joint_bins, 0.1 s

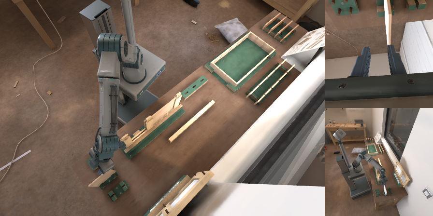R joints 60 28 4 91 -34 42 -112, 332 -565 208, -8 -50 -86, 98 -22 3, 29. Torso joints 471. Base. Camera 560 -458 1041, -19 35 -92, 81 59 5

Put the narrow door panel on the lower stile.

129 132 128 125 128 127 126 66 128 128 128 128
